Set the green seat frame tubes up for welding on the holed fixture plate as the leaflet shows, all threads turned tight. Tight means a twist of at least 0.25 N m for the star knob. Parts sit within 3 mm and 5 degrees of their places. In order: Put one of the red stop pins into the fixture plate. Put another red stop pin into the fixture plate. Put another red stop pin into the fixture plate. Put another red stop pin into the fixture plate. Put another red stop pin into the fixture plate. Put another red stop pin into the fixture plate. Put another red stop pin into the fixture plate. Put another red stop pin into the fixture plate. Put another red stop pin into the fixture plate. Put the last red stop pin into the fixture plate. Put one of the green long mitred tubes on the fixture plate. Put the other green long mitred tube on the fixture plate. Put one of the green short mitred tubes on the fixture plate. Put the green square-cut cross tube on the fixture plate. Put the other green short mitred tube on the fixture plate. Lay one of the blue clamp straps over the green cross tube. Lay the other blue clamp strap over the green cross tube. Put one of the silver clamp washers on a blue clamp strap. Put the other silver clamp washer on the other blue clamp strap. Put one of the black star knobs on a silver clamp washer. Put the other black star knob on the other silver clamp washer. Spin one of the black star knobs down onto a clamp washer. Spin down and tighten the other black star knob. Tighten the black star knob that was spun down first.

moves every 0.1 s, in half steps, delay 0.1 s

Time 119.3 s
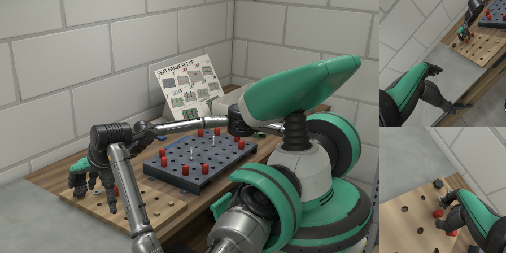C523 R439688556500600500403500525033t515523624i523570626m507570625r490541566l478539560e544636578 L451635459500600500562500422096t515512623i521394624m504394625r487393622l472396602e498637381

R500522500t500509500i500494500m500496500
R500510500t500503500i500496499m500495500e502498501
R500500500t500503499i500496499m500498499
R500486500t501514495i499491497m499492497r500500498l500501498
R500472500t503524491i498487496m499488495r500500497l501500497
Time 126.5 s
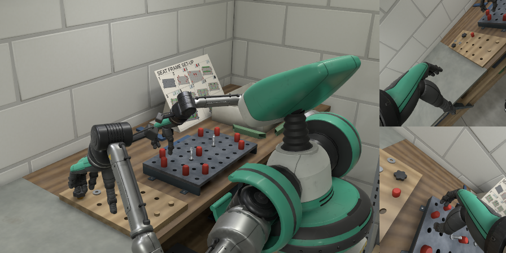C523 R475671591500600501430499572055t515512625i524581626m506582625r490541566l478540558e574627600 L451635459500600500562500422096t515512623i521394624m504394625r487393622l472396602e498638381

R417504430500512500500e405494435
R418512431499514502500l500499501
R432528440499512502500
R453548460
R474554480
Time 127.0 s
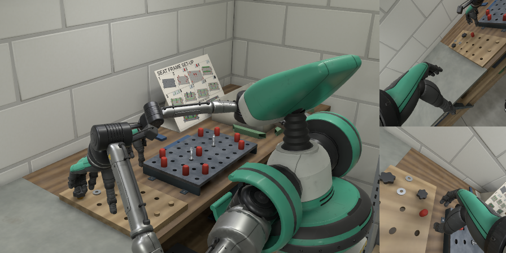C523 R453674573501600500439500579055t515512625i524581626m506582625r490540566l479539560e549627583 L451635459500600500562500422096t515512623i521394624m504394625r487393622l472396602e498637381

R490538493
R498522499
R500512500
R500506500
R500502500
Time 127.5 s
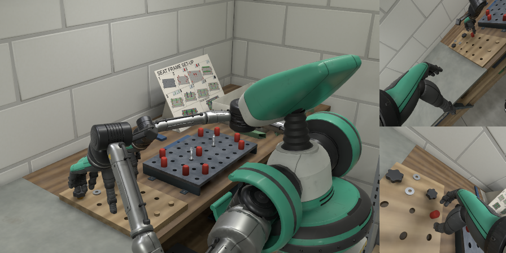C523 R449683570500600500439500580055t515512625i524581626m506582625r490540566l479539560e546632580 L451635459500600500562500422096t515512623i521394624m504394625r487393622l472396602e498637381

hold
hold
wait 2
R503508499500502500500t500503500i500497500m500497500
R503520499t500508500i500492500m500491500
R500528500t500512500i500488500m500488500
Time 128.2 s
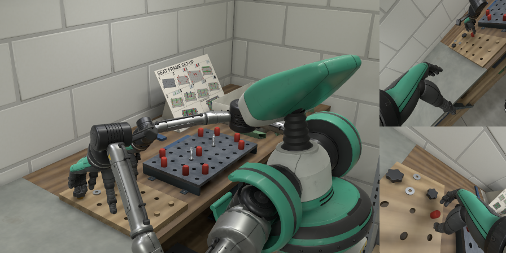C523 R450684570500600500440500580054t515512625i524581626m506581625r490540566l479539560e546633580 L451635459500600500562500422096t515512623i521394624m504394625r487393622l472396602e498637381

R499530502t500512500i500487500m500488500
R500528500t500511500i500486500m500488500e500506500
R500520500t500511500i500493500m500495500
R500510500t500504500i500494500m500494500
R500500500t500504499i500498499
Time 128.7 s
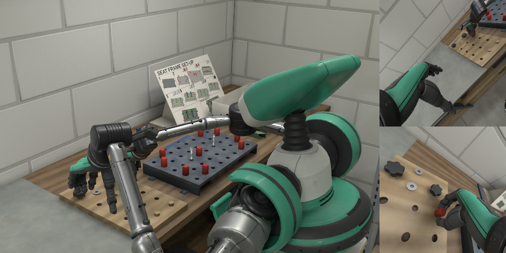C523 R450692570500600500440500580021t515528625i524563626m506564626r490540566l479539560e545635579 L451635459500600500562500422096t515512623i521394624m504394625r487393622l472396602e498637381

R500486500t501508497i499493498m500495498r500501499l500500499
R501470498t502517494i498489496m500492496r500500497l501500497
R503446499t502520493i498488496m500491495
R505426503t502519494m500492496r500500497l501501497
R514410512t502519494i498488496m500491497r500500497l501501497
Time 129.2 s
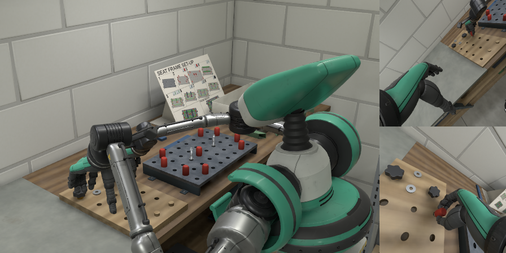C523 R450686570500600500440500580016t515531624i524562626m506562625r490540564l479539557e546633580 L451635459500600500562500422096t515512623i521394624m504394625r487393622l472396602e498637381

R528406524r500500497e526458524
R550424542498494499500r500500497l500500498e549462545
R568452560498490499500t503518494m499492496r500500497l500500498e572476562
R579474570500490500500t503517495i498490497l500500498
R584492573500488500500t502516495m500493497r500501497l500501498
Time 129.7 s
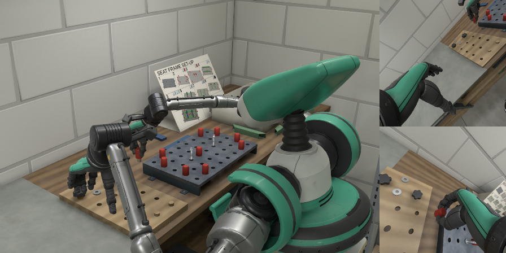C523 R459666579500600500437500578016t515530624i524561625m506562625r490540560l479540554e556624589 L451635459500600500562500422096t515512623i521394624m504394625r487393622l472396602e498637381

R583498574498488499500m500494497
R583500574498490499500t502515495m500495498l500501499
R583500574501490498500i498491497r499501499l500501499e601504536
R584500573501490498500t502515496
R584498573498490499500r500502499l500501499
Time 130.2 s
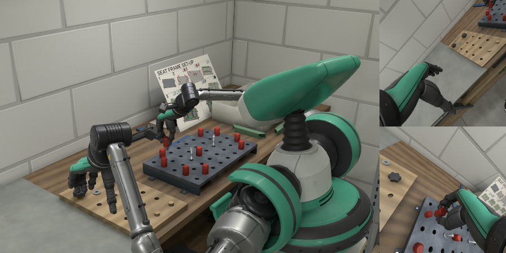C523 R482665599500600500430500571016t515530624i524561626m506561625r490541557l478541552e583627603 L451635459500600500562500422096t515512623i521394624m504394625r487393622l472396602e498637381

R583500574498490499500
R583500574500490500500
R582500572500490500500
R581512571498490499500
R574528565498490499500t502513496m500495498
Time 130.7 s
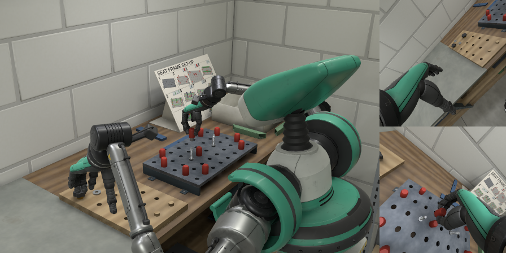C523 R505665619500600500423500564016t515530624i524561626m506561625r490543556l478542551e609630605 L451635459500600500562500422096t515512623i521394624m504394625r487393622l472396602e498637381

R554550548
R531564527e533510492
R512556511e518504496
R503534504
R500516500
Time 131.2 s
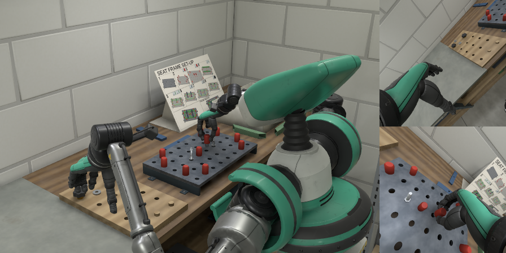C523 R518678630500600499420501561016t515530624i524561626m506561625r490543556l478542551e622634603 L451635459500600500562500422096t515512623i521394624m504394625r487393622l472396602e498637381

R500506500
R500502500
hold
hold
hold
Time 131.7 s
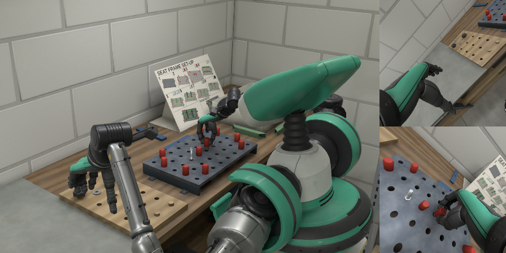C523 R518681630500600500421501561016t515530624i524561626m506561625r490543556l478542551e622634603 L451635459500600500562500422096t515512623i521394624m504394625r487393622l472396602e498637381

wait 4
R500498500502500501500
R499500502503500504500
R501502503
R502506501
R500510500
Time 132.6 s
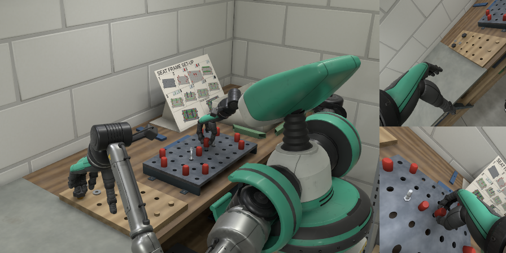C523 R518681630499600501421498561016t515530624i524561626m506561625r490543556l478542551e623635603 L451635459500600500562500422096t515512623i521394624m504394625r487393622l472396602e498637381

R500510500
R500510500
R500510500t502514496
R500510500
R500508500
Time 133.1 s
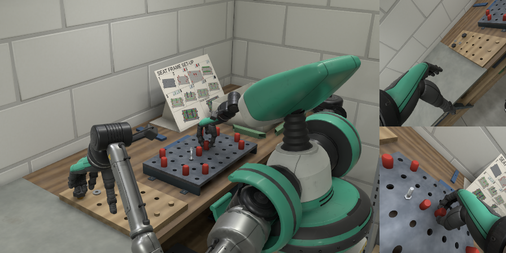C523 R518684630499600501420499561016t515530624i524561626m506561625r490543556l478542551e623635603 L451635459500600500562500422096t515512623i521394624m504394625r487393622l472396602e498637381

R500508500
R500506500
R500504500
R500502500
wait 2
Rt501507498i499495499m500498499
Rt501500500i500500501m500499500
R500500500t500499500i500501500m500501500
R500496500t500498500i500502500m500502500
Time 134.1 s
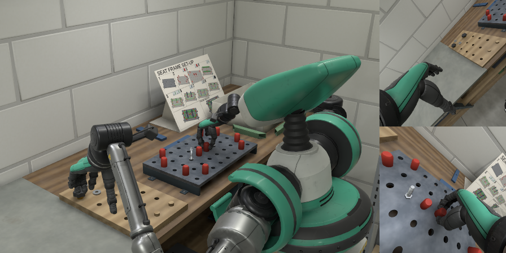C523 R518686630499600501421499561018t515529624i524562627m506562625r490543556l478542551e623636603 L451635459500600500562500422096t515512623i521394624m504394625r487393622l472396602e498637381

R500480500t500498500i500502499m500503500
R501460498t500498500i500503500m500503500
R504436500t500493500i500510499m500508500r500500503l500499503
R507420499500496500500t500489500i500513500m500512500r500499504
R514426498500486500500t500491500r500498507l501498506
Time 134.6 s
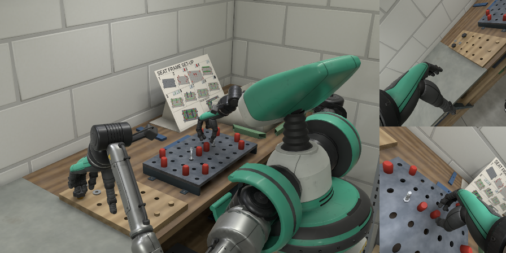C523 R518676630499600501420498560030t515524624i524569626m506568625r490543557l478541552e623634603 L451635459500600500562500422096t515512623i521394624m504394625r487393622l472396602e498637381

R521444498500474500500l500499504
R526464498498464499500r499500504l500500503
R526478498498462499500r500500502l500500502
R526482498500462500500r500500502
R528482499500462500500
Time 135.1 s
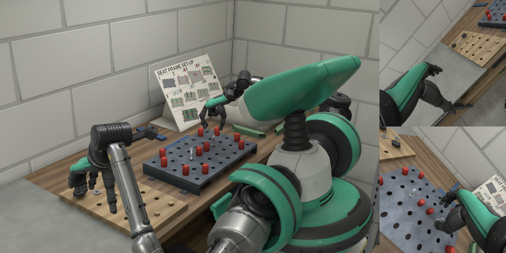C523 R524664630499600500407499536045t515517624i524577626m506577625r490541564l478540557e627633601 L451635459500600500562500422096t515512623i521394624m504394625r487393622l472396602e498637381

R530482498498460499500r500500502l500500501
R532480499499462497500r500499501
R533478497501464498500
R533480497500466500500l501499501
R528484499500472500500
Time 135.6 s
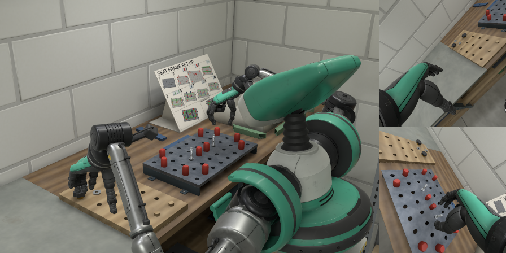C523 R533659629500600500400500502045t515517624i524577626m506577625r490540566l478540559e631632600 L451635459500600500562500422096t515512623i521394624m504394625r487393622l472396602e498637381

R521488499500482500500
R510492498498490499500
hold
hold
R500500500
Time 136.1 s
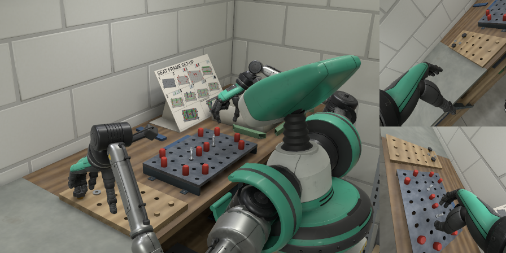C523 R536656629500600499401500490045t515517624i524577626m506577625r490540566l479539559e632632599 L451635459500600500562500422096t515512623i521394624m504394625r487393622l472396602e498637381

hold
hold
R502500501
R502502501
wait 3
B500498500
B501494501
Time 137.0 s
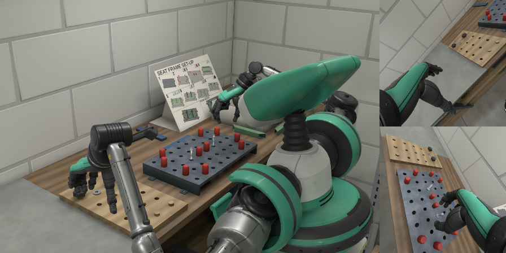C523 R536657629500600499401500490045t515517624i524577626m506577625r490540566l479539559e632632599 L451635459500600500562500422096t515512623i521394624m504394625r487393622l472396602e498637381

B501487502
B502479503
R503502506500500500500 B503472504
B504466505
B504460506
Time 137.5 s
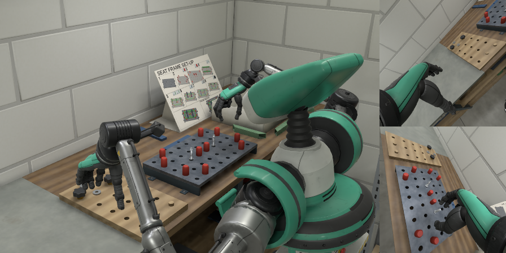C523 R539656635500600500401500489045t515517624i524577626m506577625r490540566l479539559e635632607 L455635465500600500563500422096t515512623i521394624m504394625r487393622l472396602e503637388

R500500500 B505454507
B506449508
B506445509
B506441509
B507438509
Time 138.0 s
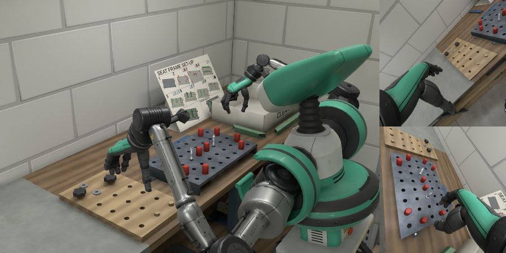C523 R548657657500600500401500486045t515517624i524577626m506577625r490540566l479539559e645632631 L469635484500600500565500424096t515512623i521394624m504394625r487393622l472396602e519637408

B507436510
B507434510
B508433510
B508433510
B507434511
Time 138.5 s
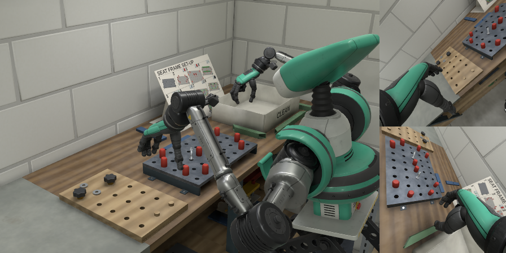C523 R560657686500600500402500483045t515517624i524577626m506577625r490540566l479539559e658632663 L487635510500600500568500426096t515512623i521394624m504394625r487393622l472396602e540637436

B507435510
B507437510
B507441509
B506445508
B506448508
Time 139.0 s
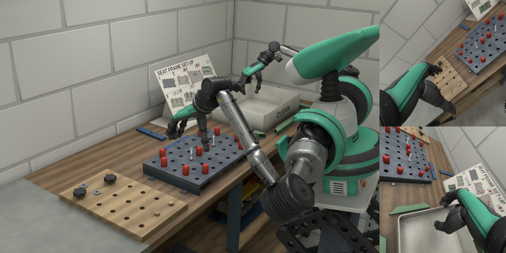C523 R570657715500600500402500479045t515517624i524577626m506577625r490540566l479539559e668632696 L504635537500600500570500429096t515512623i521394624m504394625r487393622l472396602e559637465

B505453507
B504459506
B503465505
B503471505
B503478504
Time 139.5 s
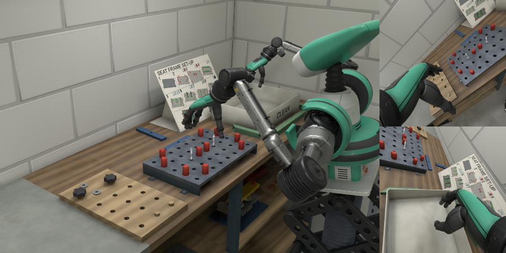C523 R577657736500600499403500477045t515517624i524577626m506577625r490540566l479539559e676632719 L515635556500600500572500431096t515512623i521394624m504394625r487393622l472396602e572637485

B502485502
B501492501
hold
hold
hold
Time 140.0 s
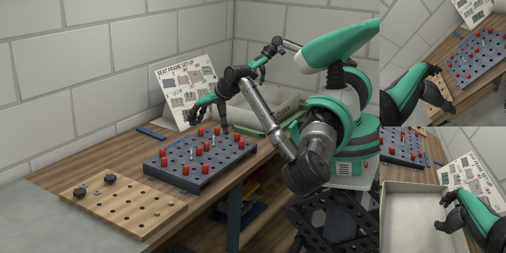C523 R578657742500600500403500476045t515517624i524577626m506577625r490540566l479539559e677632726 L518635562500600500573500431096t515512623i521394624m504394625r487393622l472396602e576637491

hold
hold
E502501
E519503
E548508
